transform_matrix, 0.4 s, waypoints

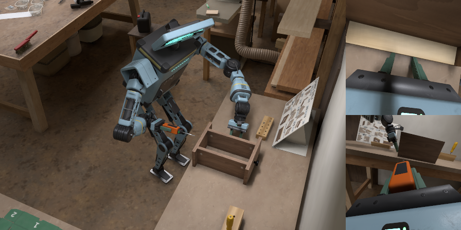R 250 -213 790, 97 23 2, 20 -89 41, 42. L 627 -74 799, 12 -48 -87, -97 -23 -1, 44. Base. Camera 1287 -1331 2312, -49 54 -68, 77 64 -5
right matrix: -0.116 0.202 0.973 0.250 0.392 -0.890 0.232 -0.213 0.913 0.408 0.024 0.790; gripper: 0.042
left matrix: 0.193 -0.974 0.117 0.627 -0.846 -0.225 -0.483 -0.074 0.497 -0.006 -0.868 0.799; gripper: 0.044
base: 0.000 0.000 0.000

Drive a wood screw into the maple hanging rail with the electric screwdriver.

right matrix: -0.119 0.201 0.972 0.250 0.391 -0.891 0.231 -0.213 0.913 0.408 0.027 0.790; gripper: 0.032
left matrix: 0.190 -0.975 0.120 0.611 -0.839 -0.224 -0.496 -0.050 0.510 -0.006 -0.860 0.823
